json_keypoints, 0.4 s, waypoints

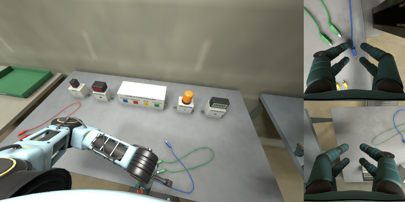R 284 -392 292, 0 0 -100, 0 100 0, 22, tips 19 -19 131, 19 19 131, -19 19 131, -19 -19 131. L 185 43 66, -1 -4 -100, -98 21 0, 24, tips 19 20 131, 19 -20 131, -19 -20 131, -19 20 131. Base. Head 12 50. Camera 127 14 637, 62 13 -77, 20 -98 0
{"right": {"points": [283.1, -392.3, 412.2, 283.6, -413.4, 292.2, 283.4, -371.5, 292.2], "thumb": [18.6, -19.1, 131.2], "index": [18.6, 19.0, 130.8], "middle": [-18.6, 19.0, 130.9], "ring": [-18.6, -19.3, 130.9]}, "left": {"points": [186.6, 47.3, 185.9, 163.9, 47.2, 66.0, 206.8, 38.0, 66.0], "thumb": [18.6, 20.1, 130.9], "index": [18.6, -20.0, 130.7], "middle": [-18.6, -19.7, 131.0], "ring": [-18.6, 19.8, 130.7]}, "base": [0.0, 0.0, 0.000], "head": [0.202, 0.880]}

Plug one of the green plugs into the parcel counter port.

{"right": {"points": [285.8, -379.4, 402.2, 288.2, -393.3, 281.8, 282.6, -360.2, 282.5], "thumb": [18.6, -13.8, 130.1], "index": [18.6, 12.5, 129.2], "middle": [-18.6, 12.5, 129.3], "ring": [-18.6, -12.2, 129.3]}, "left": {"points": [243.8, 67.3, 226.0, 223.1, 75.2, 106.0, 261.1, 53.8, 106.0], "thumb": [18.7, 20.2, 131.0], "index": [18.6, -20.4, 130.4], "middle": [-18.6, -20.8, 131.2], "ring": [-18.6, 19.9, 130.5]}, "base": [0.2, -0.4, 0.000], "head": [0.200, 0.880]}
